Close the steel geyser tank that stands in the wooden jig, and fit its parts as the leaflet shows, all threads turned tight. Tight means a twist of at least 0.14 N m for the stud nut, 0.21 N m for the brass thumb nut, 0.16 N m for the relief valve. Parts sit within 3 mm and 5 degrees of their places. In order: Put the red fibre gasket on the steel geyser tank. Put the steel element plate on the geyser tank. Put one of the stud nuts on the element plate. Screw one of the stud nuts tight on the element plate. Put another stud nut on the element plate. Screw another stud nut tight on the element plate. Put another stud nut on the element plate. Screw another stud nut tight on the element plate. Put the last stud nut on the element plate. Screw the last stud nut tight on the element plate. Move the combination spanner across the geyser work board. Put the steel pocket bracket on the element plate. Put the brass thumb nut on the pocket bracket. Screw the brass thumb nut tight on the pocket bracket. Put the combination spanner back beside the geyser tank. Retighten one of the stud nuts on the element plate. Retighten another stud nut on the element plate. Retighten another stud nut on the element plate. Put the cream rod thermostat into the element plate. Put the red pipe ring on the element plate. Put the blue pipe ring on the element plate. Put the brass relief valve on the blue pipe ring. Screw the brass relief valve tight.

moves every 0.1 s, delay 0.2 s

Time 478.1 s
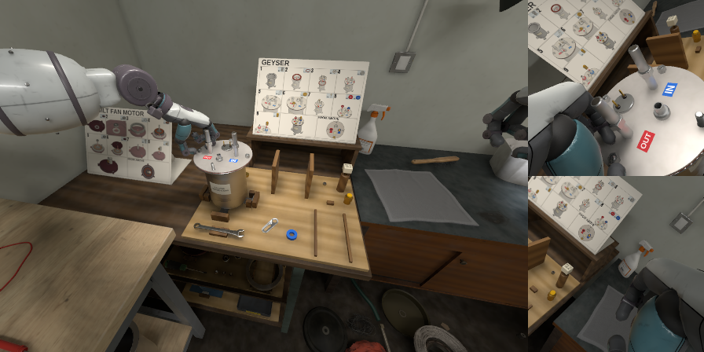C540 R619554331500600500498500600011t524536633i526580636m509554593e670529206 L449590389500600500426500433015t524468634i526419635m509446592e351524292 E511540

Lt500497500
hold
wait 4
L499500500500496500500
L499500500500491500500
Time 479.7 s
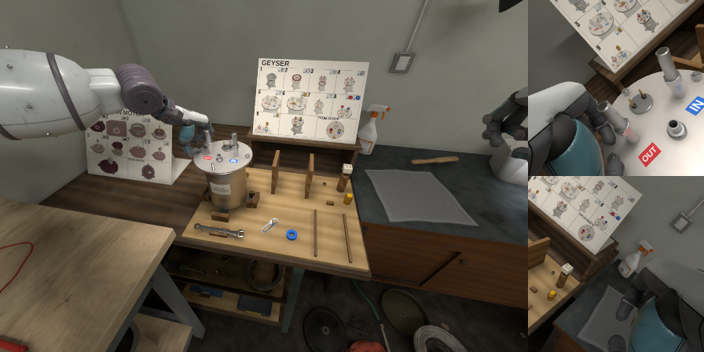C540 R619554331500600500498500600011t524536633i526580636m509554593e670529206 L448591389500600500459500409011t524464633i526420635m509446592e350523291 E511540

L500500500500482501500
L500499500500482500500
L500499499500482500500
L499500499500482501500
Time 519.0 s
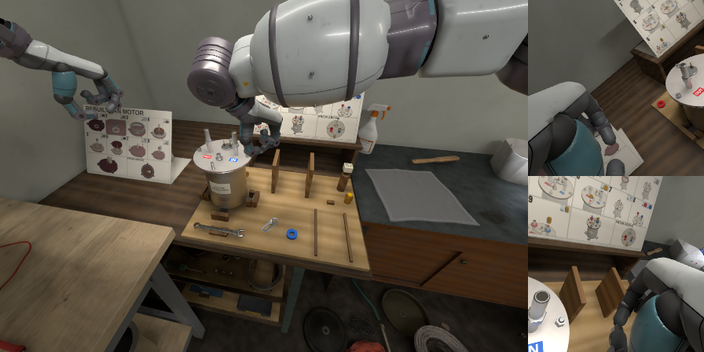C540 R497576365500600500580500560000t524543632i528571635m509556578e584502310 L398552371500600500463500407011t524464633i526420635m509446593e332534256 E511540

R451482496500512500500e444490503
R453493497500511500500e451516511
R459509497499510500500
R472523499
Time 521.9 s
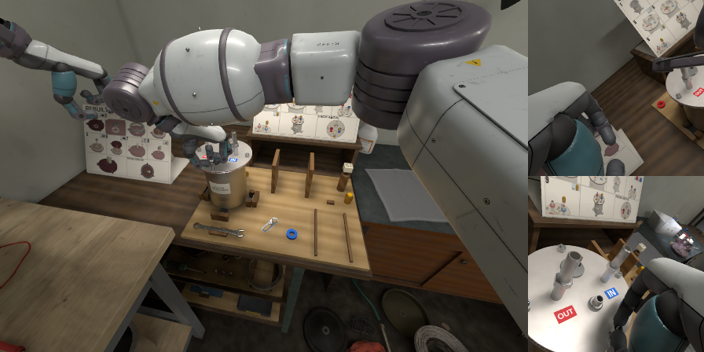C540 R465587363500600500593500537001t525542633i527570635m509556578e545515318 L398552371500600500463500407011t524464633i526420635m509446593e332534255 E511540

hold
R500500500
hold
hold
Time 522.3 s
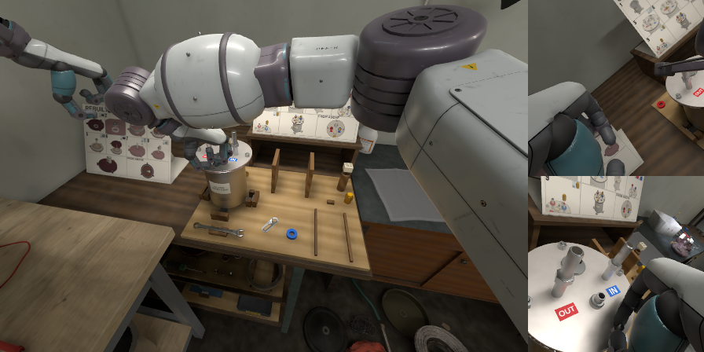C540 R465588363501600500593499537001t525542633i527570635m509556578e545515319 L398552371500600500463500407011t524464633i526420635m509446593e332534256 E511540

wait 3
Ri501495498
Rt500501499i500500499m500500502
Rt500496500i501505500m500500503
Rt498496500i502504500m500500503
Rt494498500i505502500m500500503
Rt491501500i508498500
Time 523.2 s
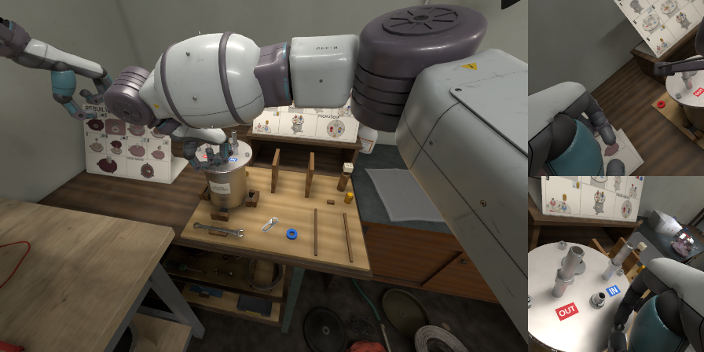C540 R465588363501600500593499537006t524539632i528574635m509556581e545515319 L398552371500600500463500407011t524464633i526420635m509446593e332534255 E511540

Rt490504500i509496500m500500502
Rt494505500i506495500m500500502
Rt499506500i501494499
Rt504507499i496493498m500500502
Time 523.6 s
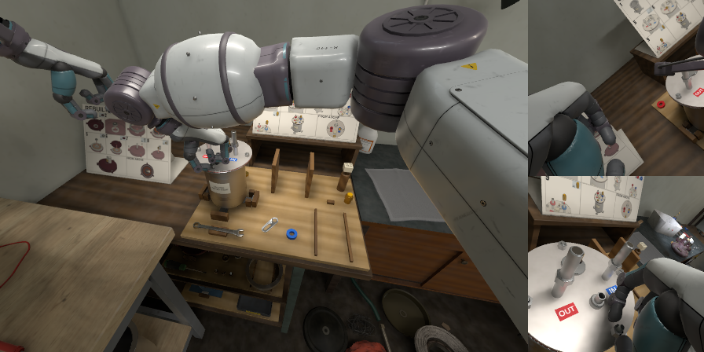C540 R465588363501600500593500537001t513542632i539570635m509556584e545515319 L398552371500600500463500407011t524464633i526420635m509446593e332534255 E511540

Rt505507499i495493498
Rt505504499i496496499
Rt506504498
Rt506504498i496497498
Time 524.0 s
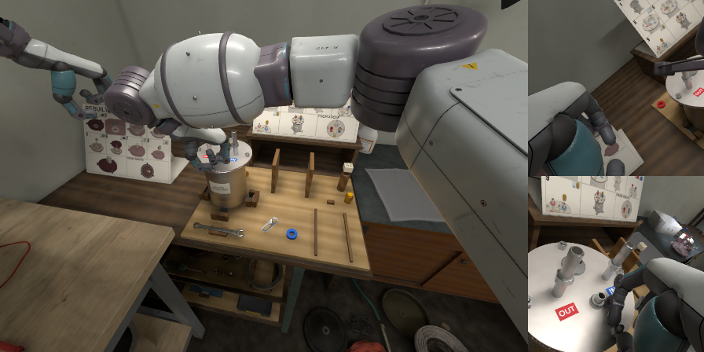C540 R465588363501600500593499537000t515545633i536567635m509556586e545515319 L398552371500600500463500407011t524464633i526420635m509446593e332534255 E511540

Rt506504497
Rt507504497i496497497
Rt507504497i496496497m500500501
Rt507505497i496496497
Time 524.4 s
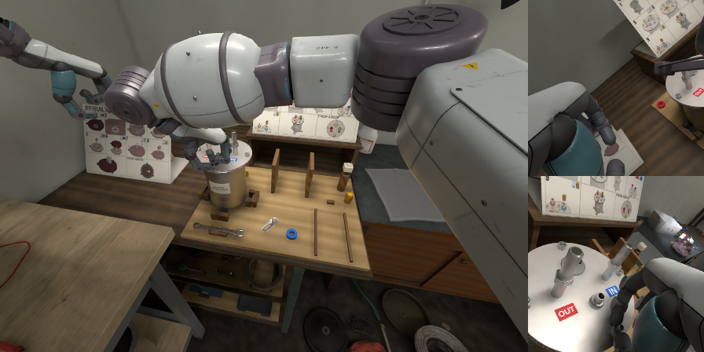C540 R465588363501600500593499537000t518543633i533569636m509556586e545515319 L398552371500600500463500407011t524464633i526420635m509446593e332534255 E511540

Rt506505498
Rt505505498
Rt502499500i500501500
Rt501496500i499505500
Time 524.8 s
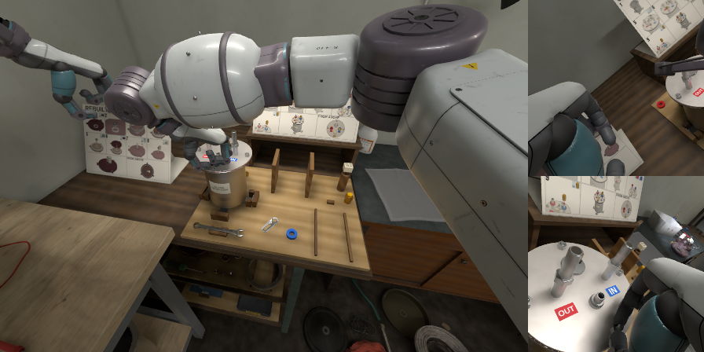C540 R465588363501600500593499537001t524542633i527570635m509556586e545515319 L398552371500600500463500407011t524464633i526420635m509446593e332534256 E511540

R500501501
Rt497498500i503503500
Rt492500500i508499499
Rt489503500i511496499
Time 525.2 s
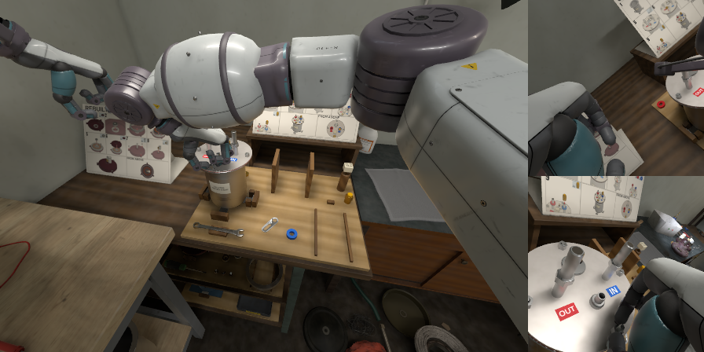C540 R465588363501600500593500537007t525538633i527575635m509556586e545515318 L398552370500600500463500407011t524464633i526420635m509446593e332534255 E511540

Rt490505500i508495500
Rt496506500i503495500
Rt502507499i498494499
Rt505507499i495493498
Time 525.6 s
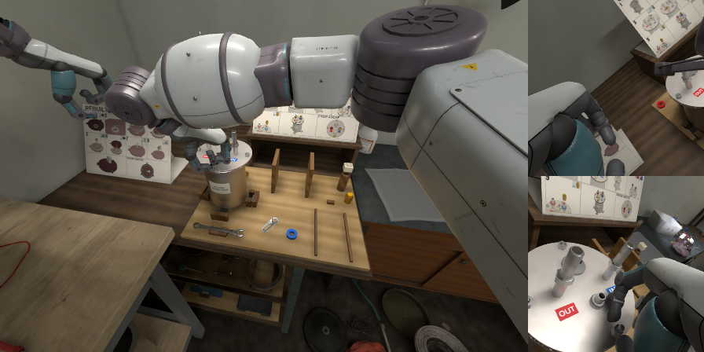C540 R465588363501600500593500537000t513543633i538570635m509556586e545515319 L398552371500600500463500407011t524464633i526420635m509446593e332534255 E511540

Rt506505499
hold
Rt506504498i497496498
Rt506504497i496497497
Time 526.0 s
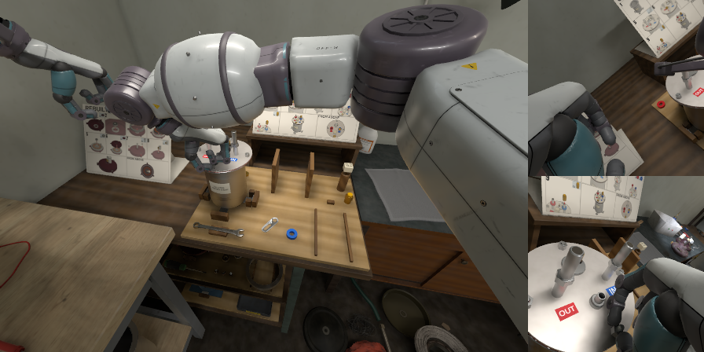C540 R465588363501600500593499537000t515545634i536567635m509556586e545515319 L398552371500600500463500407011t524464633i526420635m509446593e332534256 E511540

Rt507504497i496497497
Rt507504497i496497497
Rt507504497i496496497
Rt507505497
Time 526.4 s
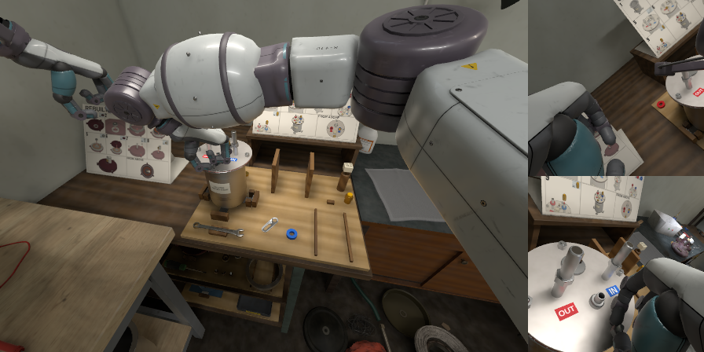C540 R465588363501600500593499537000t520543633i531569635m509556586e545515319 L398552371500600500463500407011t524464633i526420635m509446593e332534255 E511540

hold
Rt503500500i499501500
Rt502497500i499503499
Rt501496500i499505499
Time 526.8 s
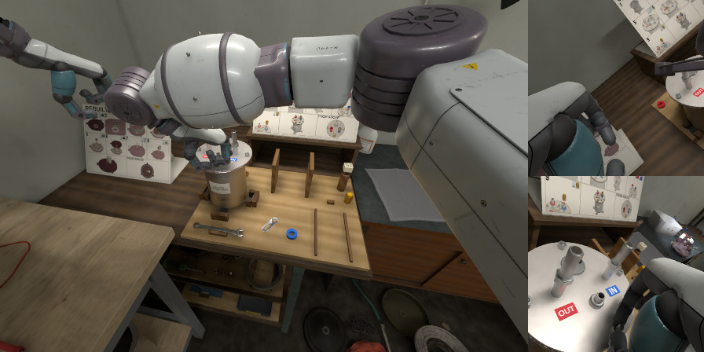C540 R465588363500600500593499537001t525542633i528570635m509556586e545515319 L398552371500600500463500407011t524464633i526420635m509446593e332534256 E511540

Rt498497500i501503500
Rt493499500i506501500
Rt490502500i510497500
Rt489505500i509495500
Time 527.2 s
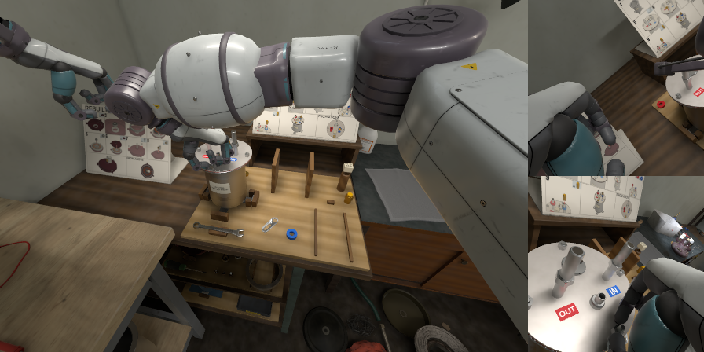C540 R465588363501600500593500537007t524538633i528574635m509556586e545515318 L398552370500600500463500407011t524464633i526420635m509446593e332534255 E511540

Rt494506500i505495500
Rt500506499i500494499
Rt504507499i496493498
Rt505507499i495494498
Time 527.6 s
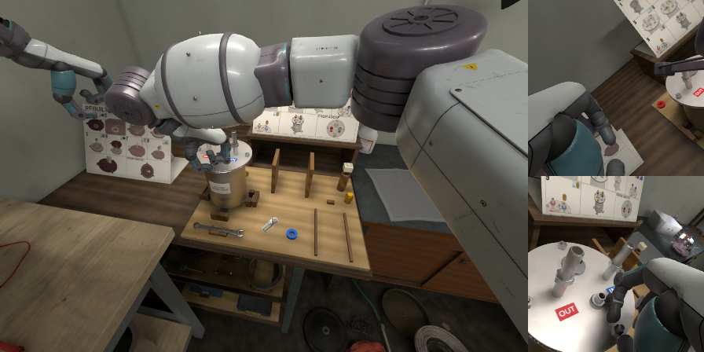C540 R465588363501600500593500537000t513544632i538568634m509556586e545515319 L398552371500600500463500407011t524464633i526420635m509446593e332534255 E511540

Rt506504499
Ri497496498
Rt506504498i497496498
Rt506504497i496497497
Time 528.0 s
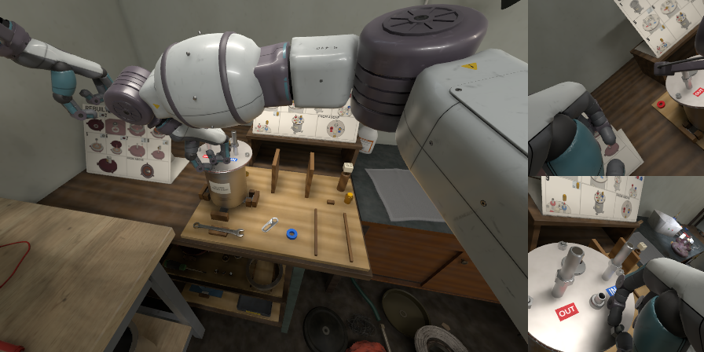C540 R465588363501600500593499537000t516544633i535567635m509556586e545515319 L398552371500600500463500407011t524464633i526420635m509446593e332534256 E511540

Rt507504497i496497497
Rt508504497i496497497
Ri496496497
Rt506505498
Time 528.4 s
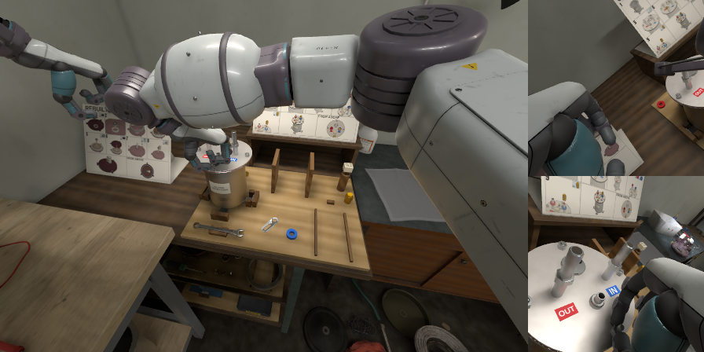C540 R465588363501600500593499537000t521542633i530570635m509556586e545515319 L398552371500600500463500407011t524464633i526420635m509446593e332534255 E511540

Rt505505498
Rt502498500i500502500
Rt501496500i499505500
Rt500496500i500505500
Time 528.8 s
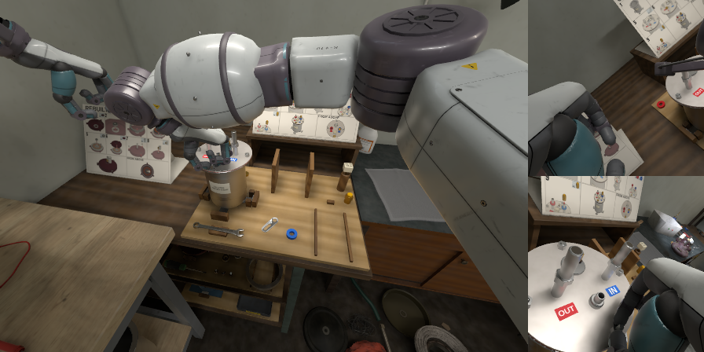C540 R465588363500600500593500537001t525541633i527570635m509556586e545515319 L398552371500600500463500407011t524464633i526420635m509446593e332534256 E511540

Rt496498500i504502500
Rt491501500i509498500
Rt488504500i510495500
Rt492505500
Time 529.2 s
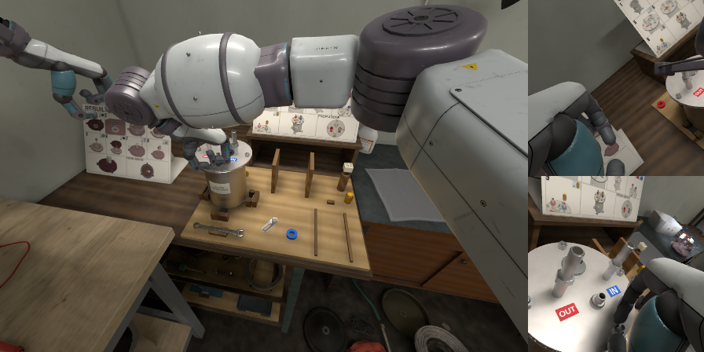C540 R465588363501600500593500537006t521538633i532574635m509556586e545515319 L398552370500600500463500407011t524464633i526420635m509446593e332534255 E511540

Rt498506500i502495499
Rt503507499i498494498
Rt505507499i496493498
Rt505505499
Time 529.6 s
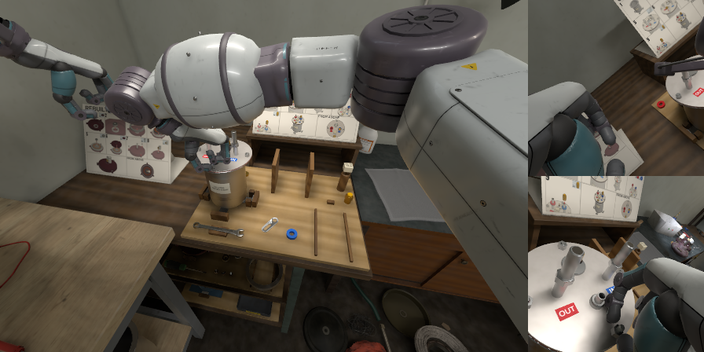C540 R465588363501600500593500537000t514545633i537567634m509556586e545515319 L398552371500600500463500407011t524464633i526420635m509446593e332534255 E511540

Rt505504498i496496498
Rt506504498i496497498
Rt507504497i496497497
Rt507504497i496497497
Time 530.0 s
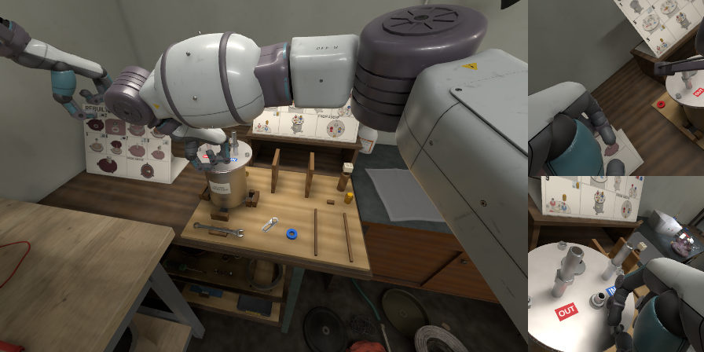C540 R465588363501600500593499537000t516544634i535567635m509556586e545515319 L398552371500600500463500407011t524464633i526420635m509446593e332534255 E511540

Rt507504497i496497497
Rt507505497i496496497
Rt506505498
Rt505505498
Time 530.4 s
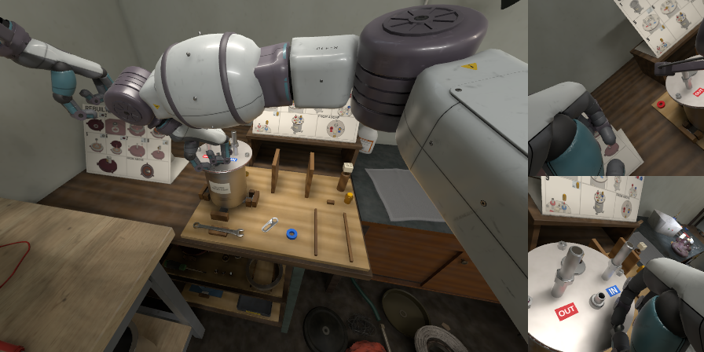C540 R465588363501600500593499537000t521542633i530570635m509556586e545515319 L398552371500600500463500407011t524464633i526420635m509446593e332534255 E511540

Rt502499500i499501500
Rt501496500i499504500
Ri499505500
Rt498498500i502503500
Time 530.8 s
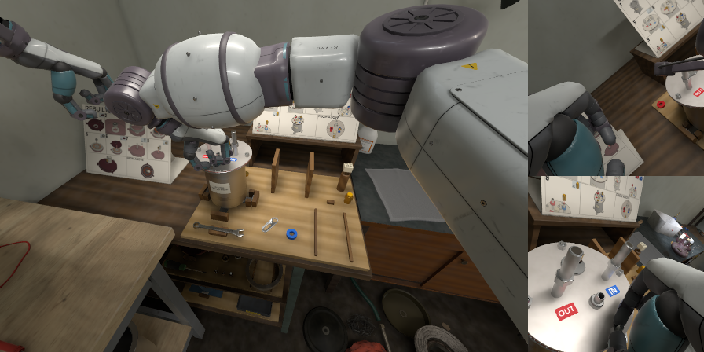C540 R465588363500600500593500537003t525540633i527571635m509556586e545515319 L398552371500600500463500407011t524464633i526420635m509446593e332534255 E511540

Rt493500500i507500500
Rt489503500i510497500
Rt490505500i509495500
Rt495505499i504495499
